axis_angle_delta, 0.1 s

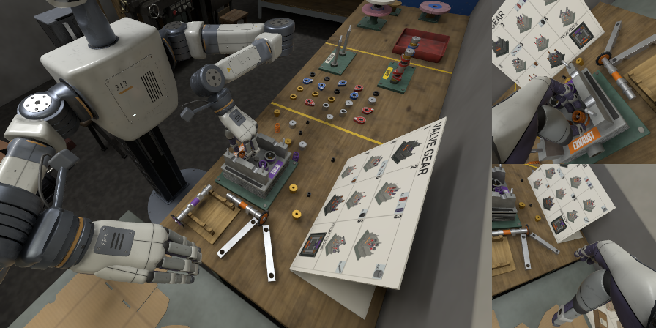R 563 -285 252, 0 0 -100, 76 65 0, 96, tips 15 -12 123, 21 106 124, 4 106 125, -13 107 122, -28 104 102. L 458 59 113, 0 0 -100, -100 0 0, 25, tips 15 -27 125, 24 -67 125, 6 -69 125, -10 -41 61, -22 -40 55. Camera 766 -271 657, -40 44 -80, 80 60 -6

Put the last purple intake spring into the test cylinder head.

right position: 0.0 0.0 0.0; thumb: 0.0 0.0 0.0; index: 0.0 0.0 0.0; ring: 0.0 0.0 0.0; little: 0.0 0.0 0.0
left position: 0.0 0.0 0.0; gripper: 2.9; thumb: 0.0 0.3 0.0; index: 0.0 -0.2 0.0; middle: 0.0 0.0 0.0; ring: 0.0 0.1 0.3; little: 0.1 0.1 0.2
